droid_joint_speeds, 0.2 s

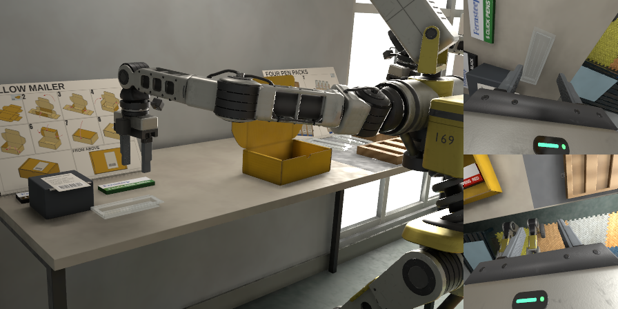R joints 147 68 -114 135 -64 93 60, 296 -239 223, 17 1 -99, 7 -100 0, 65. L joints 114 74 -113 63 -84 93 -93, 419 585 120, 0 0 -100, -99 -16 0, 69. Torso joints 305. Base. Camera -669 1139 474, 76 -59 -26, -60 -80 4

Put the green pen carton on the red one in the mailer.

[0.01, 0.01, 0.01, 0.01, 0.01, 0.01, 0.01, 0.41, 0.00, 0.01, 0.00, 0.02, 0.00, -0.01, 0.01, 0.37, 0.000, 0.238, -0.003, -0.29]
